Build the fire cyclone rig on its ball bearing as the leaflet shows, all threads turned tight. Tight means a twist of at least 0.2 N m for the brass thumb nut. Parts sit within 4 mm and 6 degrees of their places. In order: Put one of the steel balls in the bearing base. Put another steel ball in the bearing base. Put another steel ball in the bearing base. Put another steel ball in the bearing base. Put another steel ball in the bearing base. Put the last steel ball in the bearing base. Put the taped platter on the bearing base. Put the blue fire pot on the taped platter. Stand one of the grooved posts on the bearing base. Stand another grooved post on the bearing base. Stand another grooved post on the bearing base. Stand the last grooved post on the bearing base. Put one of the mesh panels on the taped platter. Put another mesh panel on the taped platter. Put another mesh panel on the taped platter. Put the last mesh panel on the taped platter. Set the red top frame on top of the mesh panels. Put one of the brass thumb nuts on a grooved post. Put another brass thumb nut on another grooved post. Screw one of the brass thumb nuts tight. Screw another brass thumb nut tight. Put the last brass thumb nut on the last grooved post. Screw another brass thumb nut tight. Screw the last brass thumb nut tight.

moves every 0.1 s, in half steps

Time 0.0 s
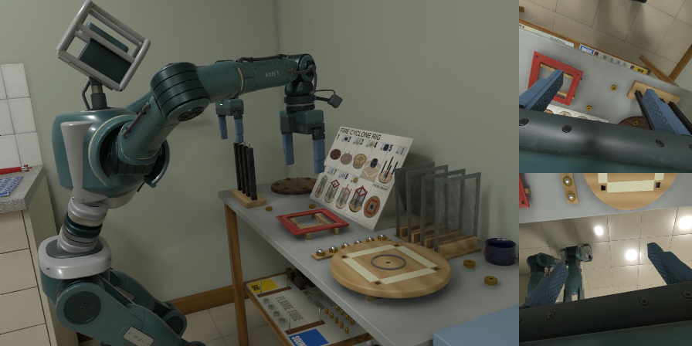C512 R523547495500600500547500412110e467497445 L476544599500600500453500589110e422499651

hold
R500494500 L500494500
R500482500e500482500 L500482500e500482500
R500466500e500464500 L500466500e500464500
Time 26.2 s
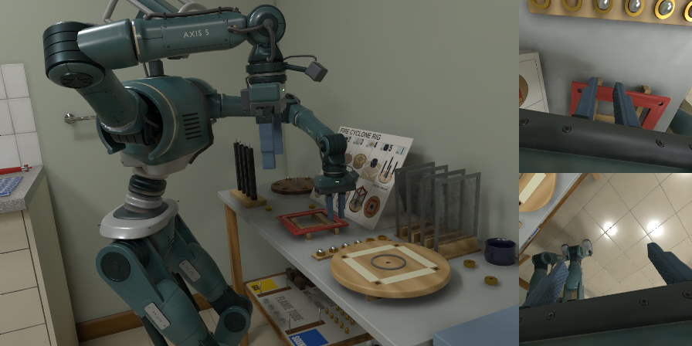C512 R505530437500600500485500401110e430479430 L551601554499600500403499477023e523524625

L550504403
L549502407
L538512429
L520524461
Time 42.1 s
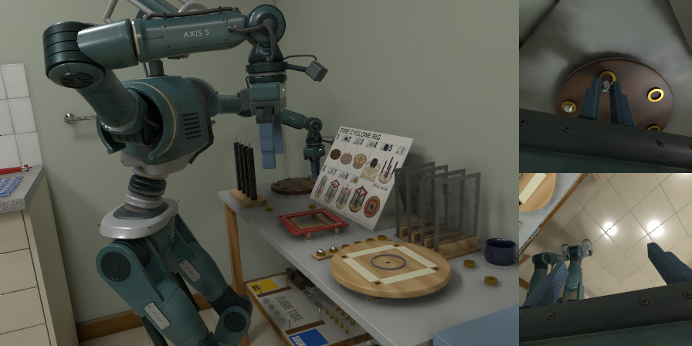C512 R505529437500600500485500401110e430479430 L554605698500600499447499416015e486521679

hold
hold
L501508496500498500500
L500518494
L498522494
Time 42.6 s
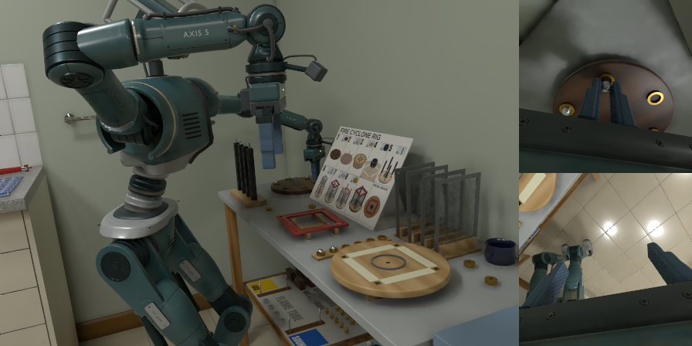C512 R505530437500600500485500401110e430479430 L554607697500600499447499415015e487522679

L499516498500500500510
L500508500499500498508
hold
L500500500500500500500
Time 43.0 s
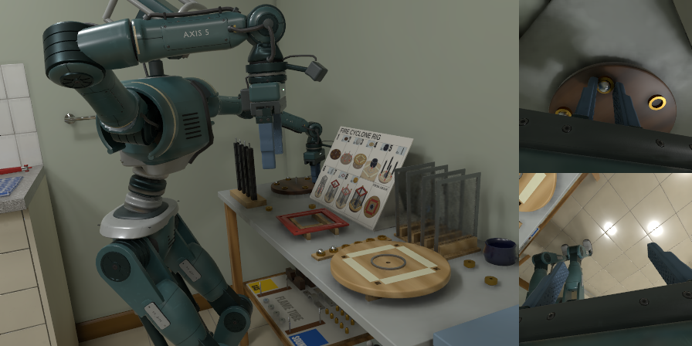C512 R505530437500600500485500401110e430479430 L554609696501600499447500415023e487523679

L500496500
L500476500
L500450500
L500422500
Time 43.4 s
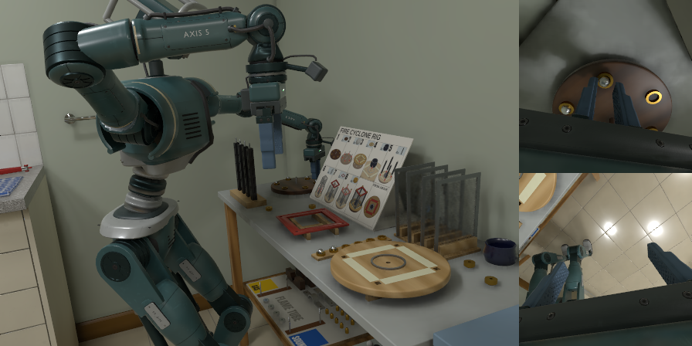C512 R505529437500600500485500401110e430479430 L554604696501600499447500415023e485521680

L499404498
L498396492
L495400483
L488416458
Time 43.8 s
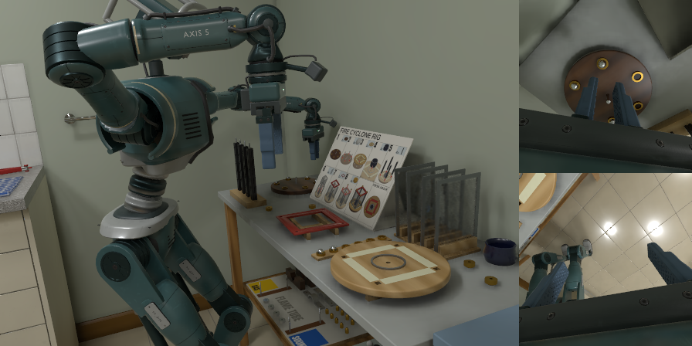C512 R505530437500600500485500401110e430479430 L554582695501600499447500415023e479515683

L481440431
L476474413
L473500404
L473514397
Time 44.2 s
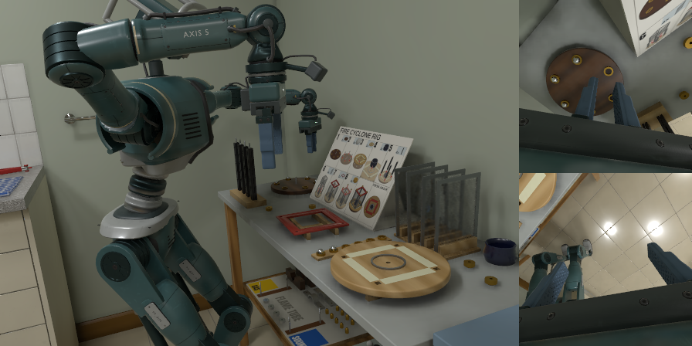C512 R505530437500600500485500401110e430479430 L548574677501600500447500415023e473514686

L473518397
L472520398e504496499
Re500496500 L472520398e512494497
L472520400
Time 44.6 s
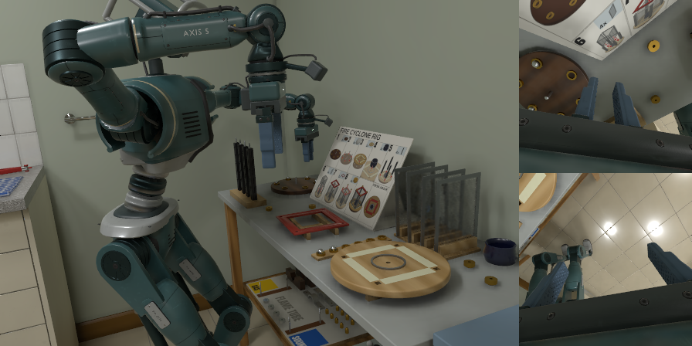C512 R505529437500600500485500401110e430479430 L542578655501600500447500415023e473513686

L474520399
L474518399
L475518397
L480518398e555498474
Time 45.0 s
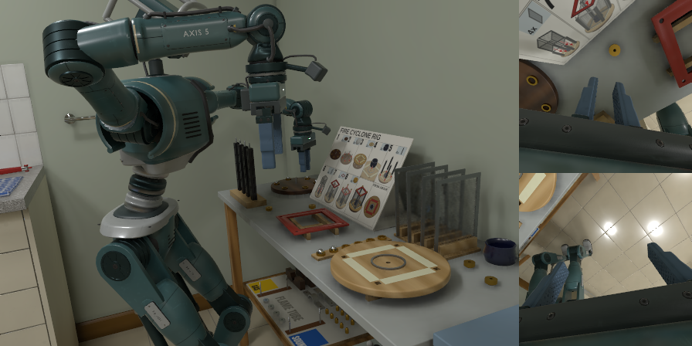C512 R505529437500600500485500401110e430479430 L536582633501600500447500415023e480514683

L484520397e564498468
L488518397e569500456
L492518396
L496518397
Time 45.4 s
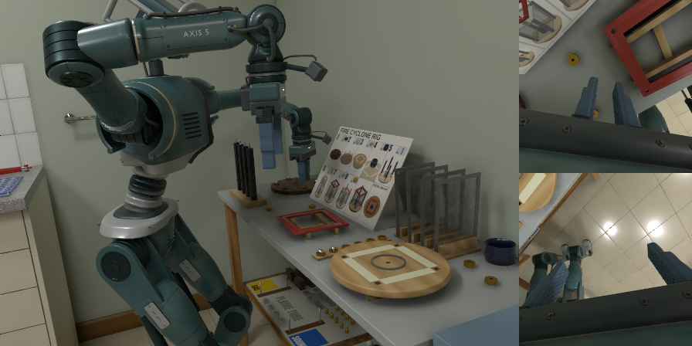C512 R505529437500600500485500401110e430479430 L533586610500600500447500415023e495514674

L500520394500500500500
L506520395
L510518395e567510413
L513518397e559506413
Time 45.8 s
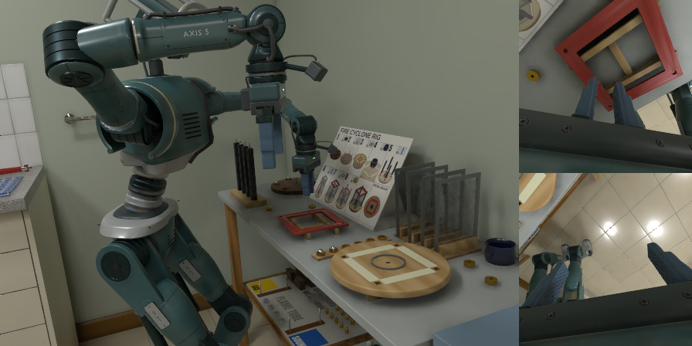C512 R505529437500600500485500401110e430479430 L534591587500600500447500415023e510517657

L513518397e551516407
L513518397e543516407
L515518396e537516401
L515520396
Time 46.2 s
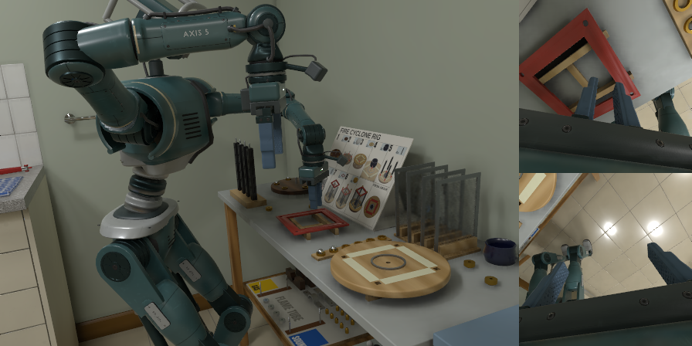C512 R505530437500600500485500401110e430479430 L537595564500600500447500415023e520520636

L515518396
L515518398
L515518398
L514518403
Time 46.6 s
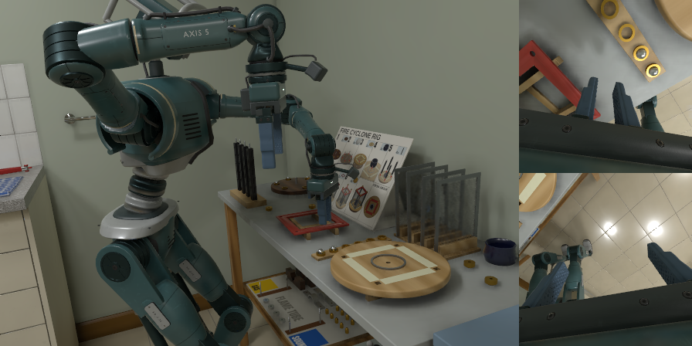C512 R505529437500600500485500401110e430479430 L540599541500600500447500415023e523525613

L513518411500500500500
L511524441
L505530472
L504522493
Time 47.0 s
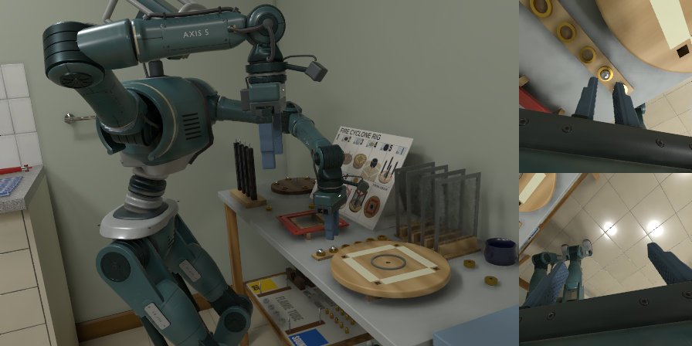C512 R505530437500600500485500401110e430479430 L541604528500600500447500415023e521529598

hold
hold
hold
L501516502
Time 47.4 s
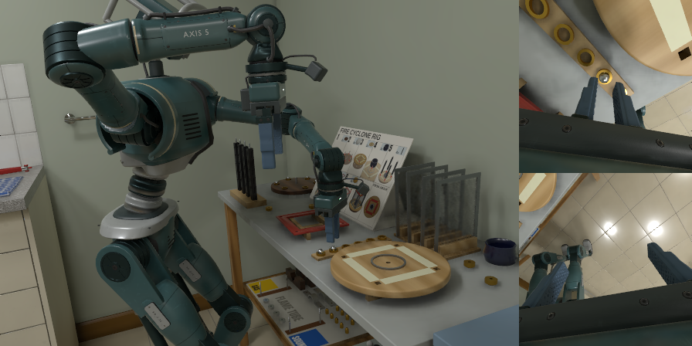C512 R505529437500600500485500401110e430479430 L542605527500600500447500415023e521530598

L501530504
L501534504
L501528502
L498516501
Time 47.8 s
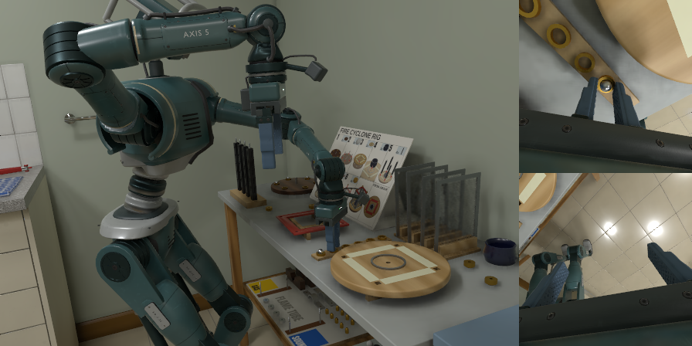C512 R505530437500600500485500401110e430479430 L542612528500600500447500415023e520533597

hold
L500502500
L500502500500502500478
hold
hold
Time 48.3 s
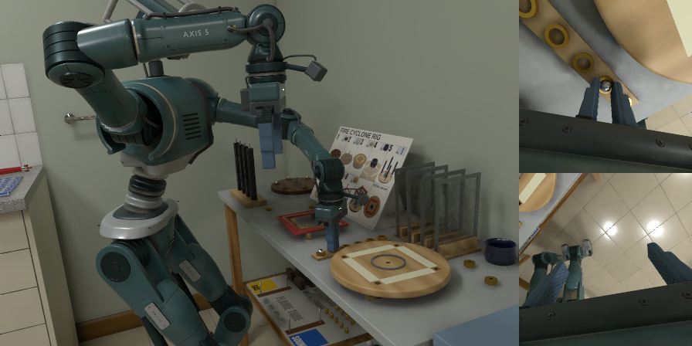C512 R505530437500600500485500401110e430479430 L542612528500600500447500415015e520534597

hold
hold
hold
L500476500
L500454506
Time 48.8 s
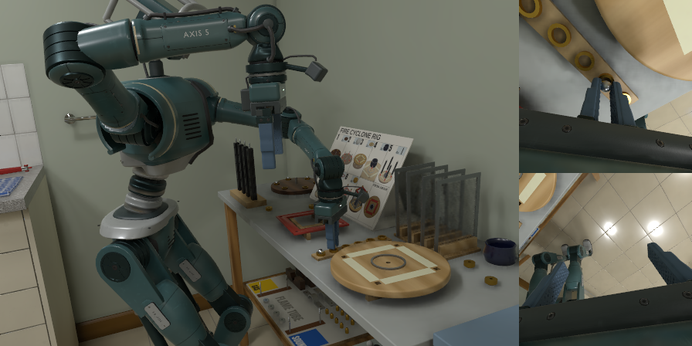C512 R505530437500600500485500401110e430479430 L542609528500600500446500416015e520533598

L495450535
L491464571
L489480594
L485492602
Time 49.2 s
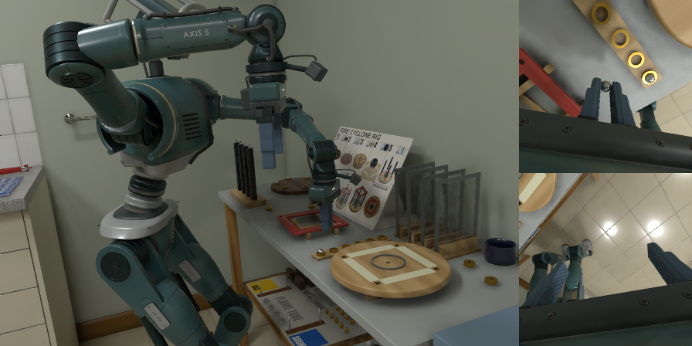C512 R505529437500600500485500401110e430479430 L540602544501600499447500415015e523527613

L483498602
L484498606
L486498606e481482595
L485498604
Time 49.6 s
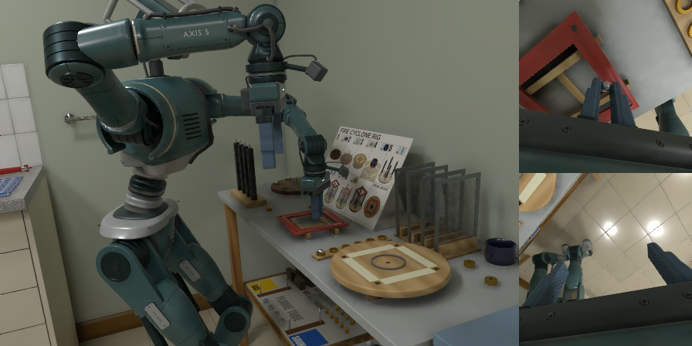C512 R505529437500600500485500401110e430479430 L536602567500600499447500415015e520524635

L483500604
L484500606
L485498604
L485498604
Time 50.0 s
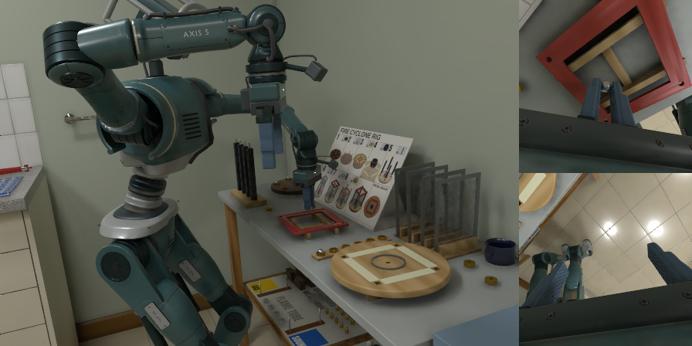C512 R505530437500600500485500401110e430479430 L533601590500600499447500415015e511521655

L485498604e438486582
L483498604e432484577
L483498604e428488570
L483498604500500500500e421492566
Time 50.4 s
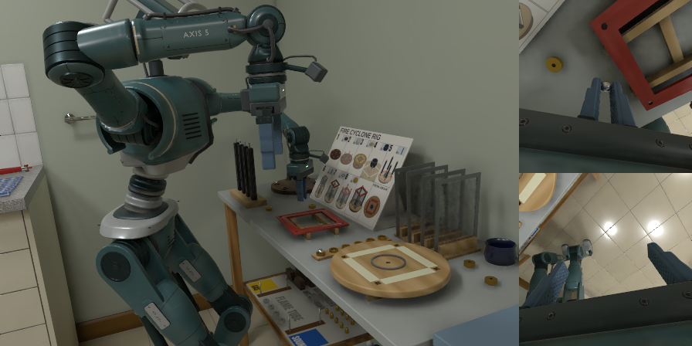C512 R505530437500600500485500401110e430479430 L530601613500600499447500415015e496519672

L485498604e419492558
L485498604e420490549
L485498604
L485498604
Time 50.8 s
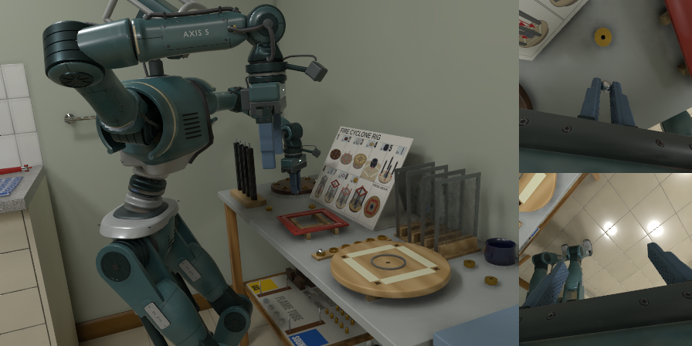C512 R505530437500600500485500401110e430479430 L527600636500600499447499416015e478517684

L483500604
L484500606
L485498604
L485498604
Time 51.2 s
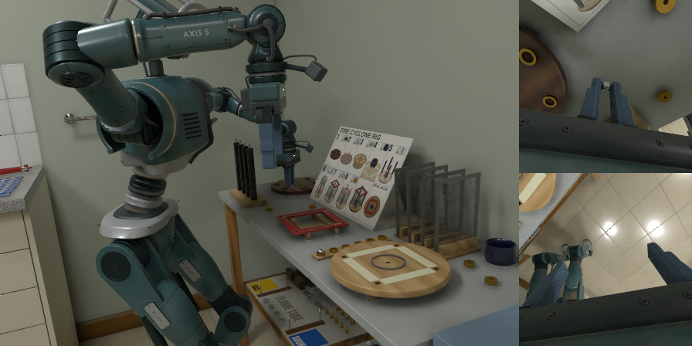C512 R505530437500600500485500401110e430479430 L523600659500600499447499415015e462516689

L485498604
L485498602
L485502594
L487508580e475502501
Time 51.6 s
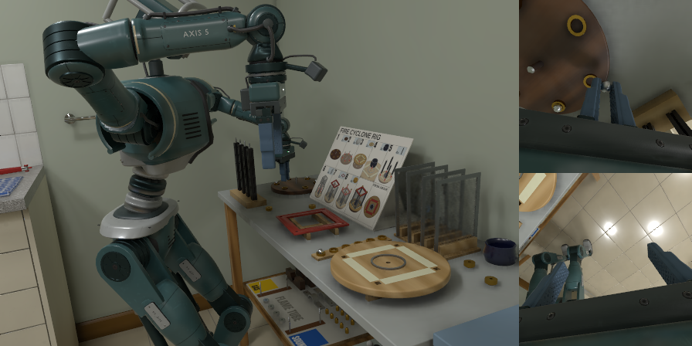C512 R505530437500600500485500401110e430479430 L520600680501600499447499415015e452515690

L493520550e493504498
L499530519e510504497
L501522504
L500508500
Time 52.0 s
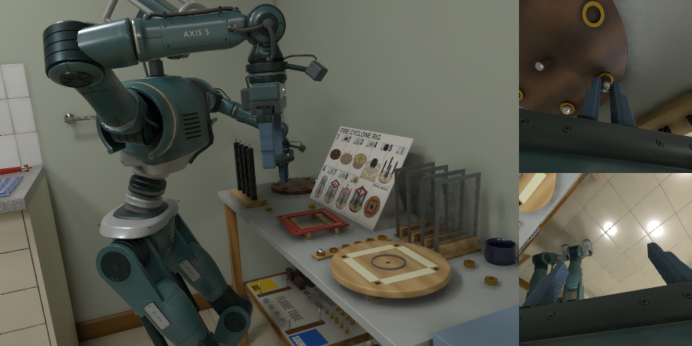C512 R505529437500600500485500401110e430479430 L520605684501600499447500415015e452516690

hold
hold
L500508500500498500500
L500518500
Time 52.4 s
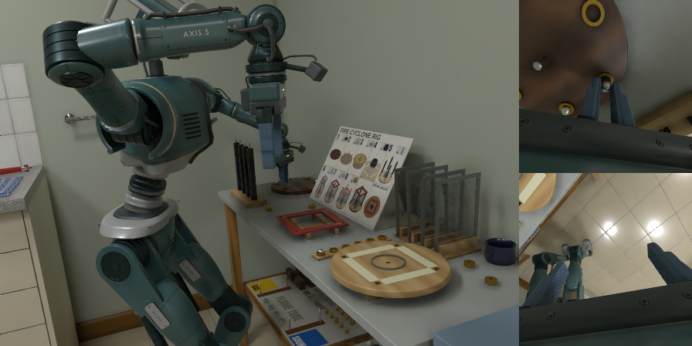C512 R505530437500600500485500401110e430479430 L520606684500600499447500415015e452516690

L500520500
L502516499498500501510
L500508500498500501508
hold
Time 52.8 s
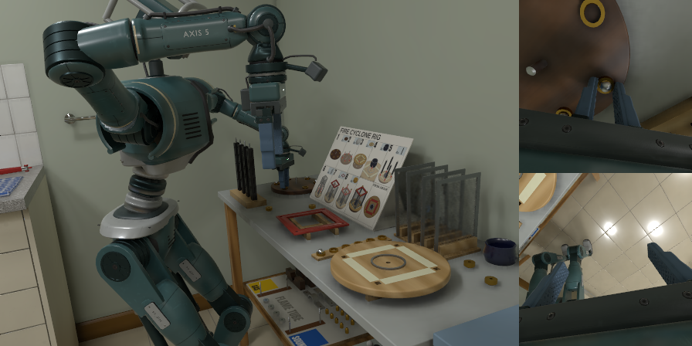C512 R505530437500600500485500401110e430479430 L520609684500600499447499415023e454516690

hold
L500496500
L500480500
L499462498
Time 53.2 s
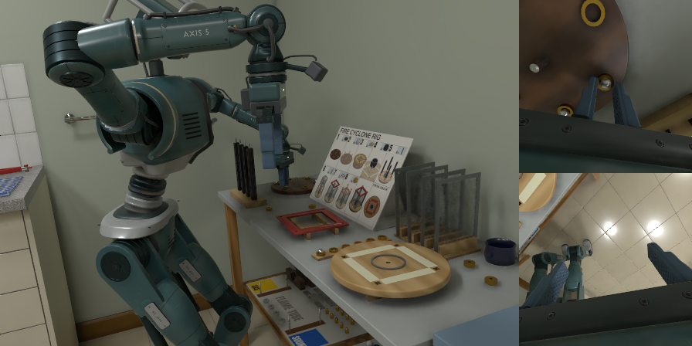C512 R505530437500600500485500401110e430479430 L520606684500600499447499415023e453516690

L499454498
L502458499
L500476500
L500494500
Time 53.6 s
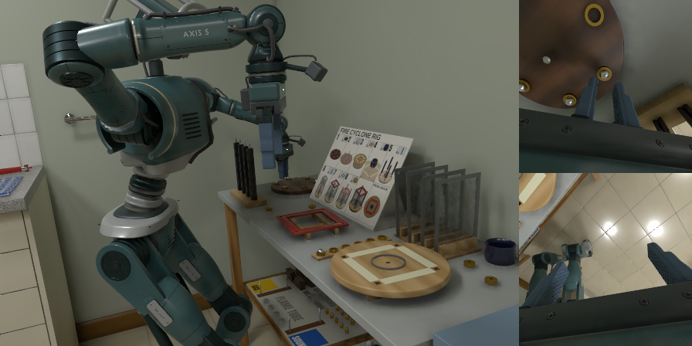C512 R505530437500600500485500401110e430479430 L520599684500600499447499415023e449515690

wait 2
L500500500
B502496500
B505490500
B509484499
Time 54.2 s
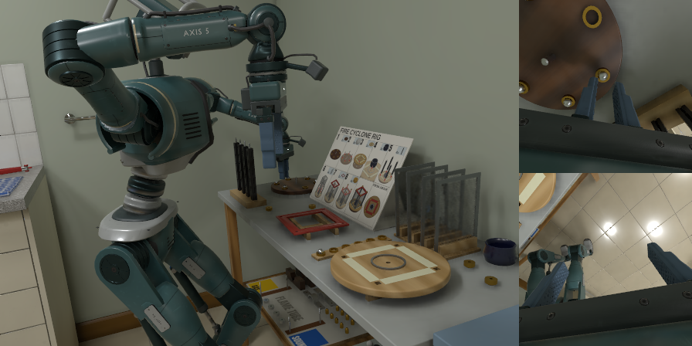C512 R506529435500600500485500401110e431479428 L520599683500600498447499415023e450515688

B512478498
B515473498
B517469499
B518466499
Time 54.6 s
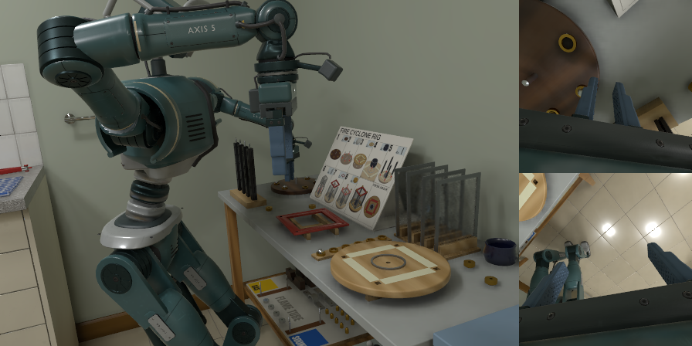C512 R509529423500600500485500401110e435479416 L525599670500600499447499415023e455515676

B518466498
B518467498
B517469498
B515472498
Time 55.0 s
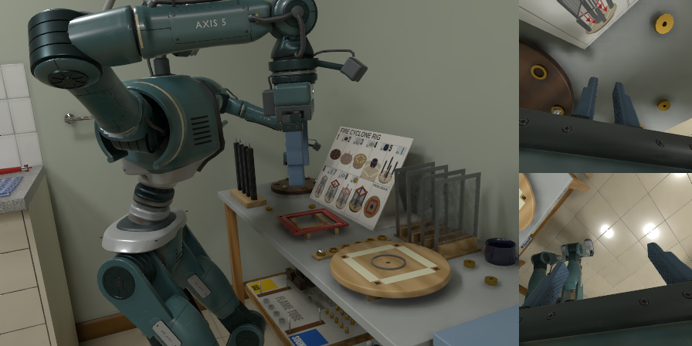C512 R514530406500600500484500401110e440479401 L532599654500600499446499416023e461515661

B513477499
B510483499
B506489499
hold
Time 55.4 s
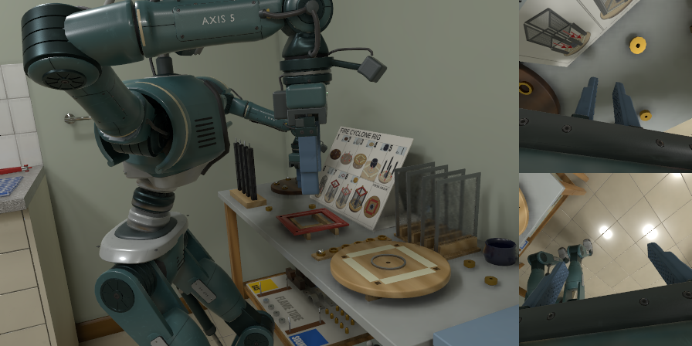C512 R517530397500600500484500401110e442479392 L535599644500600499446499416023e465515652

hold
hold
hold
hold
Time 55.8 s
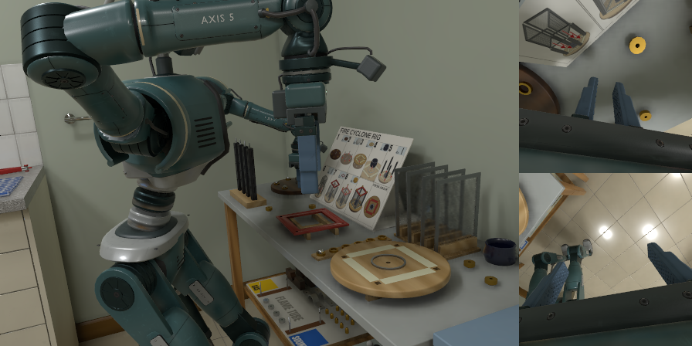C512 R517529398500600500484500401110e442479392 L535599645500600499446499416023e465515652

hold
hold
L499500475500496500500
L500500448500494500500
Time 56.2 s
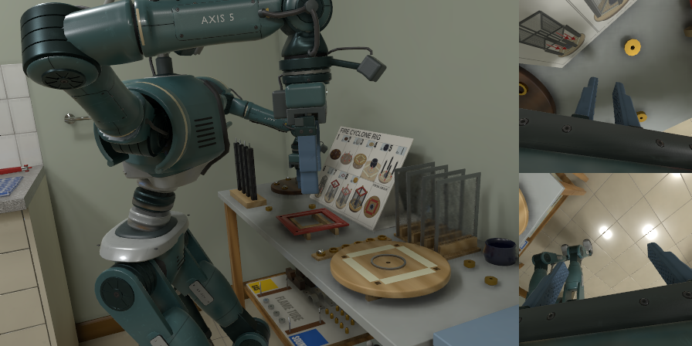C512 R517529398500600500484500401110e442479392 L535599641500600499448499415023e465515652

L499502423500492500500
L498502405500488500500
L498502397500486500500
L498502397500486500500
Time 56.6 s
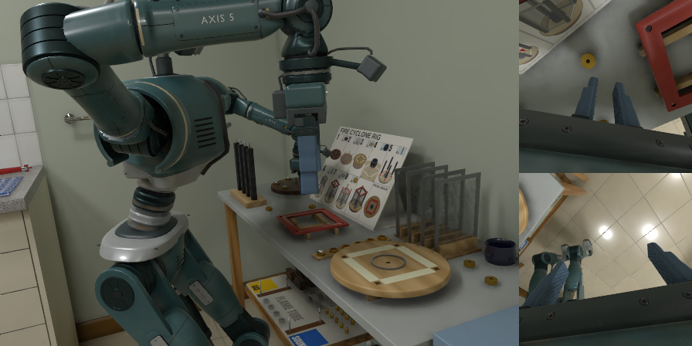C512 R517530397500600500484500401110e442479392 L535600620500600499455499410023e470515651

L500502396500486500500
L498502397500486500500
L498502395500486500500
L500502394500486500500
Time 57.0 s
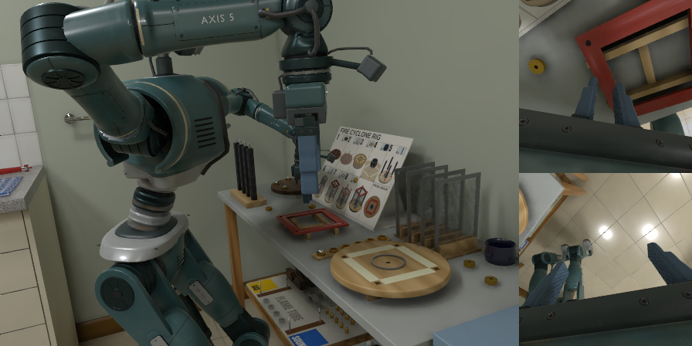C512 R517529397500600500484500401110e442479392 L534600597500600499465500406023e482517649

L498502397500486500500e583508469
L498502397500486500500e583504464
L501500398500486500500e585508455
L498502397498488501500e584514445
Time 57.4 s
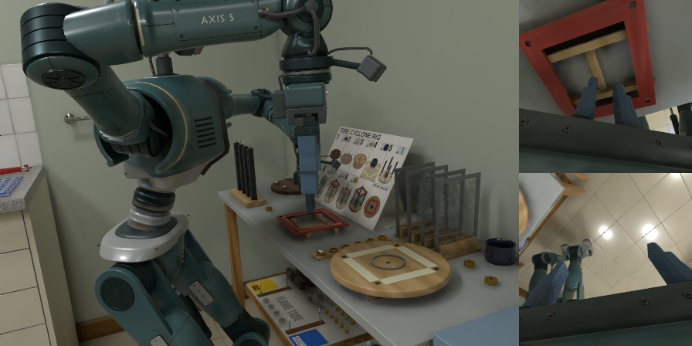C512 R517530397500600500484500401110e442479392 L534600575500600500474500403023e501519641

L498502395498488501500e584514437
L498502395500486500500
L500502396500486500500
L500502396500486500500
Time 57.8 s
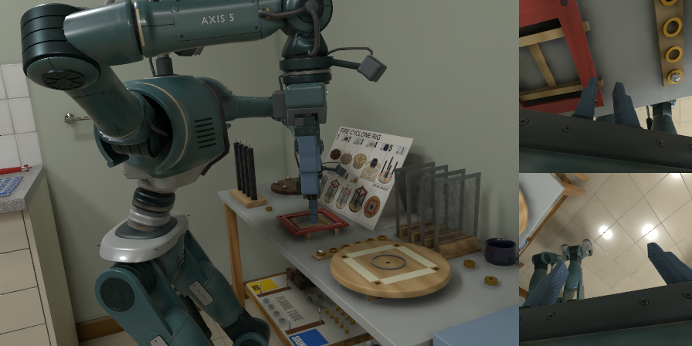C512 R517529397500600500484500401110e442479392 L533601552500600500484500401023e519522625

L498502397500486500500
L498502397500486500500e555514408
L497502401498486501500e545512409
L500504411500488500500
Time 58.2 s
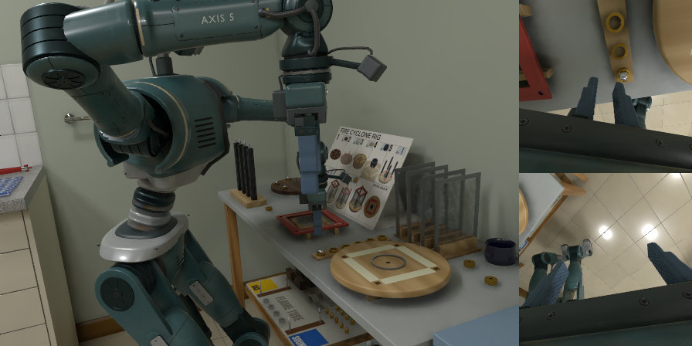C512 R517530397500600500484500401110e442479392 L533601530500600500494500400023e531526605

L500516440
L499524473498498501500
L500518492
hold
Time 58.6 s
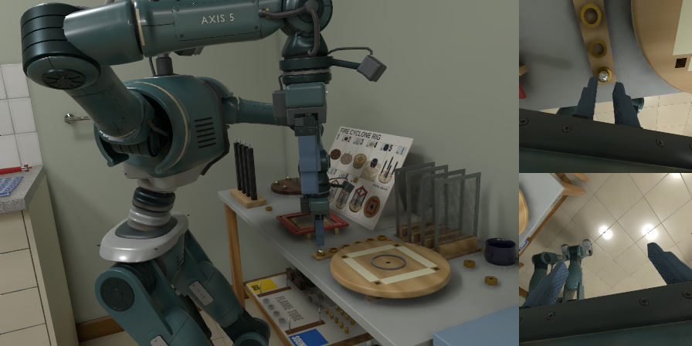C512 R517529398500600500484500401110e442479392 L532605524499600500496500400023e534529597

L500502500
hold
L501500502
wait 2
L501500502
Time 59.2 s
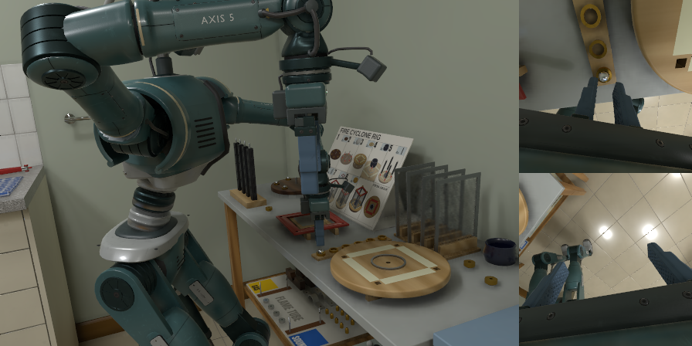C512 R517530397500600500484500401110e442479392 L532605524499600500496500400023e534529597

hold
hold
hold
L502516501501498498500
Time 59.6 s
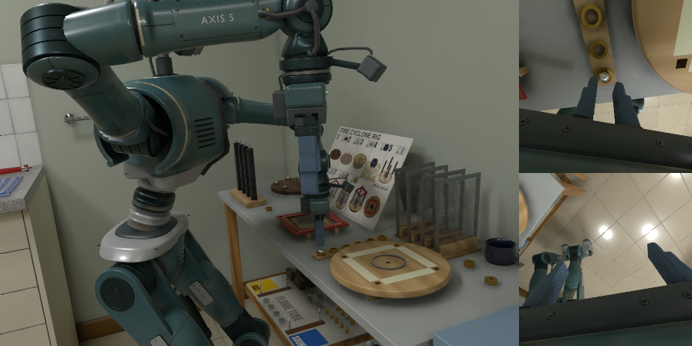C512 R517530397500600500484500401110e442479392 L533605524500600500496500400023e533529597

L503532503
L501536502
L500528500
L500516500
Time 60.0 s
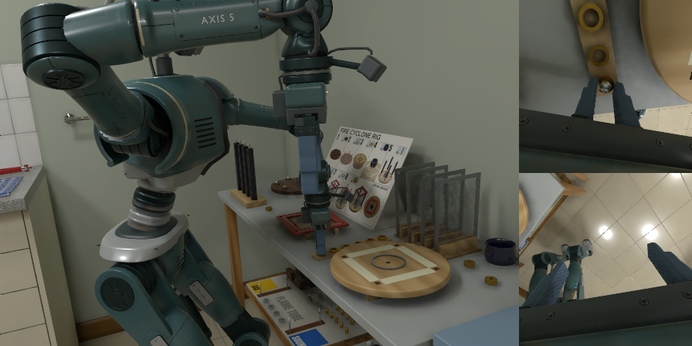C512 R517530397500600500484500401110e442479392 L533612524500600500497500400022e533533596

hold
hold
L500502500500500500478
hold
hold
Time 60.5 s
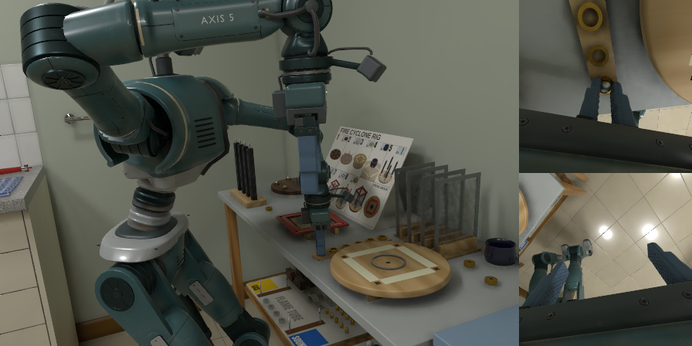C512 R517530397500600500484500401110e442479392 L533612524501600500497500400015e533533596

hold
hold
hold
L500474500
L500450506
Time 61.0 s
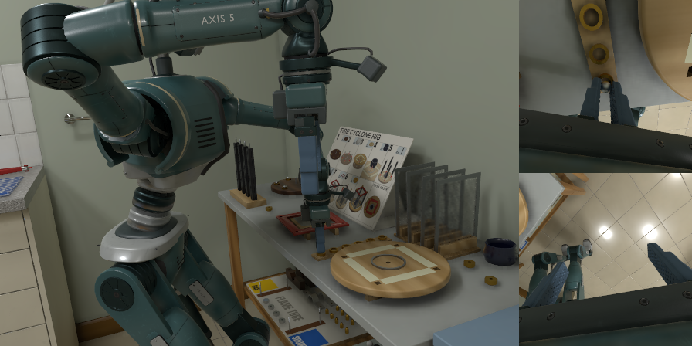C512 R517530397500600500484500401110e442479392 L533608524501600500497500400015e533532597

L502446539
L503458578e476464577
L503472601e460468596
L503482607e449472599
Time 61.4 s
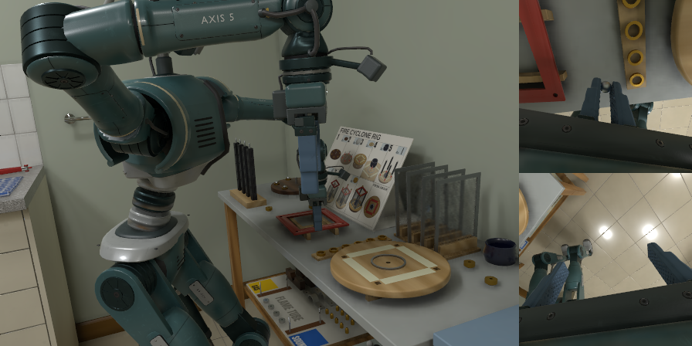C512 R517530397500600500484500401110e442479392 L534600542501600500497500400015e528525612

L503488609e439478594
L505488609e430480590
L506488610e424476584
L503488609
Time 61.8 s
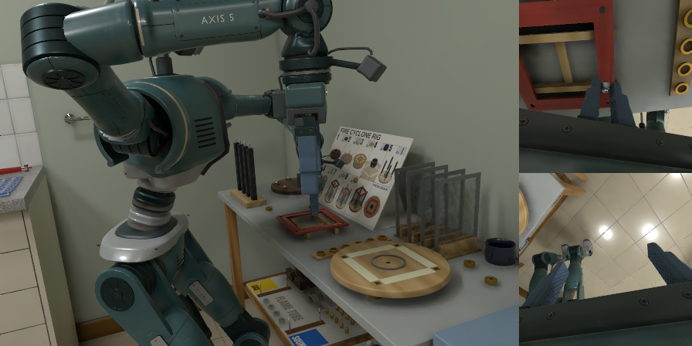C512 R517530397500600500484500401110e442479392 L535598566501600500497500400015e513520632

L503488607
L503488609
L506488610500500500500
L506486610
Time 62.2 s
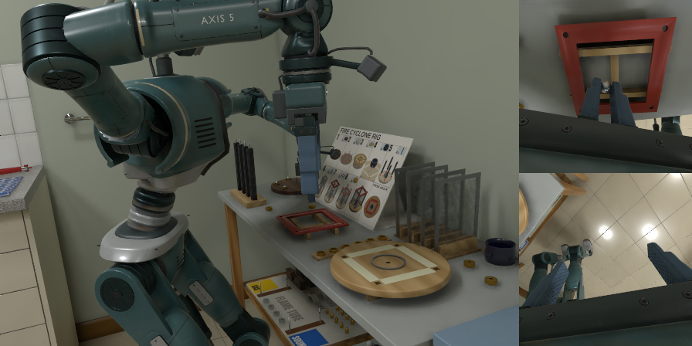C512 R517529397500600500484500401110e442479392 L536595590501600500497500400015e492517645

L505486609
L505488609
L503488609
L503488609
